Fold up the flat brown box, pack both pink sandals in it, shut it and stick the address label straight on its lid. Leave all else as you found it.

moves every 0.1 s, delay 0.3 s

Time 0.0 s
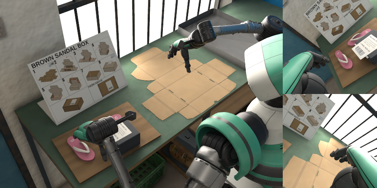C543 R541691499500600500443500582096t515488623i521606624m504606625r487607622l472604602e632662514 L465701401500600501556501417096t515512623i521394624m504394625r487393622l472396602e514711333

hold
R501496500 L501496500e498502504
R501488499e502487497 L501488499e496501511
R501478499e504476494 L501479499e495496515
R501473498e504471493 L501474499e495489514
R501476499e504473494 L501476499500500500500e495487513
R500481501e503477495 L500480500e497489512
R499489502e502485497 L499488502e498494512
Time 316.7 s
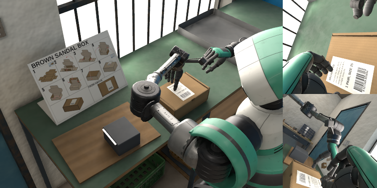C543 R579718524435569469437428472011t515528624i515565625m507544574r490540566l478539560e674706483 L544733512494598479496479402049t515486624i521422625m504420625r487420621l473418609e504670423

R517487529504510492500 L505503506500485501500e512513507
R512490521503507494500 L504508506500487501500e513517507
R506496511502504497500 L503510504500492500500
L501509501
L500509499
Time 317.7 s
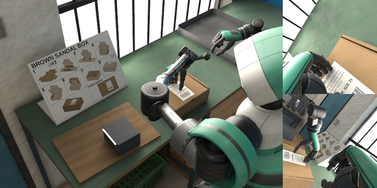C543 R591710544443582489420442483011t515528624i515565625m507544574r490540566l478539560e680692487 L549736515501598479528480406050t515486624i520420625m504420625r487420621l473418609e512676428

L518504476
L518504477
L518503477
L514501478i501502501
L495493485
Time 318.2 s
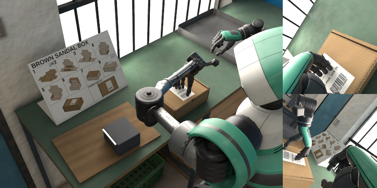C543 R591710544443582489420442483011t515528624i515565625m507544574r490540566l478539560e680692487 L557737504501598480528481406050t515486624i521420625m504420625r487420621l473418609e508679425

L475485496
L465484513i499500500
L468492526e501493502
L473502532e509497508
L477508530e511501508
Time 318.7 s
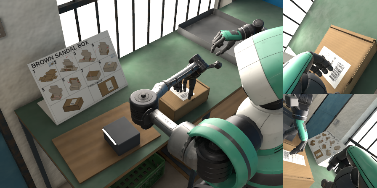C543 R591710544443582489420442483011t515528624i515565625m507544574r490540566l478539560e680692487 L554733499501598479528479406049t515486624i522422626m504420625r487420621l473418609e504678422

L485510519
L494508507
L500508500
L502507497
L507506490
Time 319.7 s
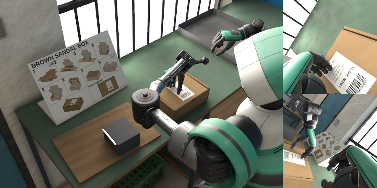C543 R591710544443582489420442483011t515528624i515565625m507544574r490540566l478539560e680692487 L547736507501598480528481406051t515486624i521419626m504420625r487420621l473418609e505679422

L518503477i500501500e496499497
L517503478i500501501e497500497
L511502485
hold
Li501502500
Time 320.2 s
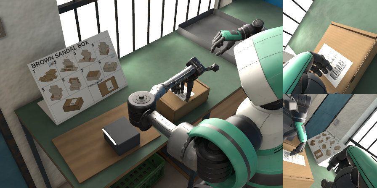C543 R591710544443582489420442483011t515528624i515565625m507544574r490540566l478539560e680692487 L555737496501598480528480406050t515486624i521420625m504420625r487420621l473418609e502679420

hold
hold
hold
Li500501501
R501499499
hold
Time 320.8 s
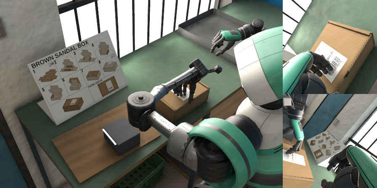C543 R591710544443582489420442483011t515528624i515565625m507544574r490540566l478539560e680692487 L556737494501598479528480406050t515486624i521421625m504420625r487420621l473418609e502679420

hold
hold
Rt500497500i500504500 L505484500
Rt500491500i500509500 L508466499
Rt500487500i500513500 L499458491i500500499
L485464479i500499499
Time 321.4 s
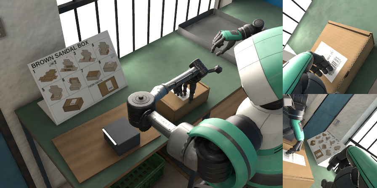C543 R592710544443582489420442483011t515528624i515565625m507544574r490540566l478539560e681692486 L556736494501598479528480406050t515486624i521421626m504420625r487420621l473418609e502678420

Rt500494500 L474469471e472485474
L470473468e471486470
L469474468e473488468
L471475469e476491467
L477479474e482492472
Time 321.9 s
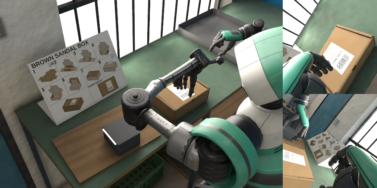C543 R592710544443582489420442483032t515515624i515579625m507544574r490540566l478539560e681692486 L551719486500598479528480406050t515486624i521421625m504420625r487420621l473418609e493671412

L484486481
L491493490
hold
hold
hold
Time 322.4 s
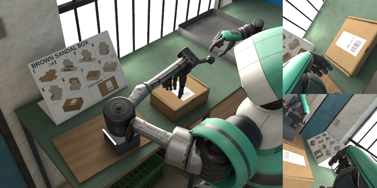C543 R592710544443582489420442483032t515514624i515579625m507544574r490540566l478539560e681692486 L539709474500598479528480406050t515486624i521421625m504420625r487420621l473418609e485667400

hold
hold
hold
hold
hold
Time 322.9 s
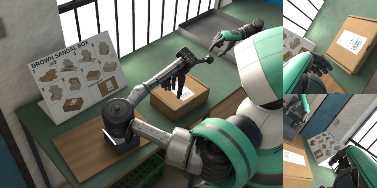C543 R592710544443582489420442483032t515514624i515579625m507544574r490540566l478539560e681692486 L539709473500598478528479406050t515486624i521421625m504420625r487420621l473418609e485667400

hold
hold
hold
hold
hold
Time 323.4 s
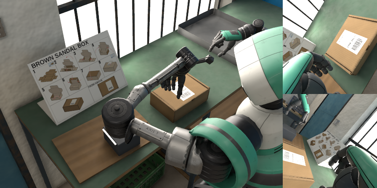C543 R592710544443582489420442483032t515514624i515579625m507544574r490540566l478539560e681692486 L539709473500598478528479406050t515486624i521421625m504420625r487420621l473418609e485667400

done
